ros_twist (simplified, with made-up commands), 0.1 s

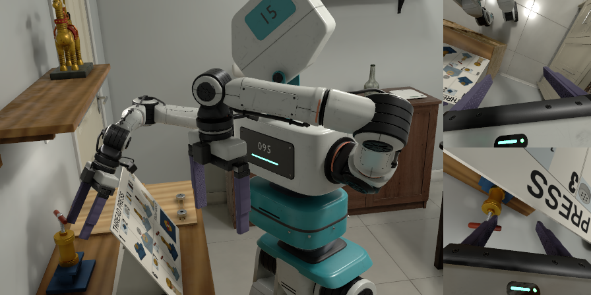R 564 -284 198, 55 -2 -84, 4 100 0, 96. L 411 160 358, 0 0 -100, 0 100 0, 128. Base. Camera 892 840 810, -55 -76 -35, -80 60 -6

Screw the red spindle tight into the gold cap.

right_twist: {linear: {x: -0.002, y: -0.120, z: 0.006}, angular: {x: 0.03, y: 0.02, z: 0.14}}
right_gripper: {position: 0.096}
left_twist: {linear: {x: 0.000, y: 0.000, z: 0.000}, angular: {x: 0.00, y: 0.00, z: 0.00}}
left_gripper: {position: 0.128}
cmd_vel: {linear: {x: 0.000, y: 0.000}, angular: {z: 0.00}}
